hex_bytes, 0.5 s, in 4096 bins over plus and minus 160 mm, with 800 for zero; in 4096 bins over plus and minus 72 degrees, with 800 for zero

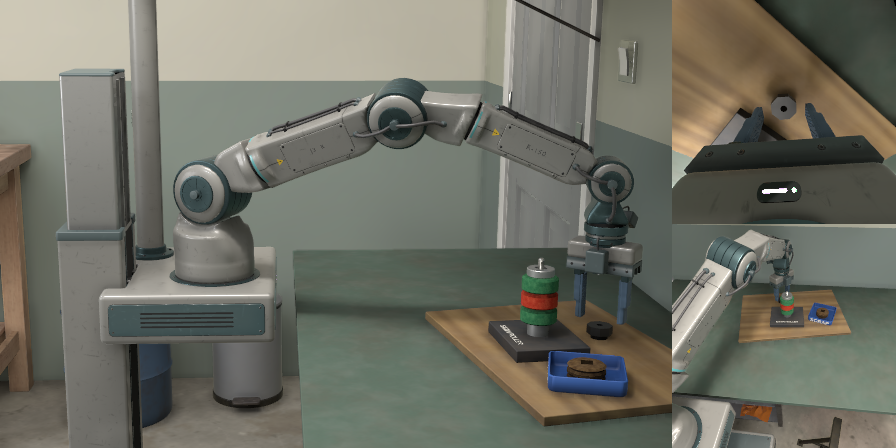R 441 491 1552, 0 100 0, 82 0 -57, 60. Base. Camera 549, 0 22 98, 100 0 0

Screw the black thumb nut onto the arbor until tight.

7FD7F5957800800800746800800800
